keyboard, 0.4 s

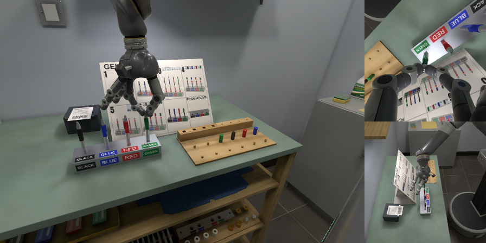R -111 233 522, 6 100 -2, -95 6 30, 1, tips 0 -16 176, 30 125 157, 0 9 176, -30 125 157. Camera 389, 1 46 89, 100 -3 0

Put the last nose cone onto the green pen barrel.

> d2 f1 w2 e47 x1 thumb 0 -3 1 middle 0 2 1
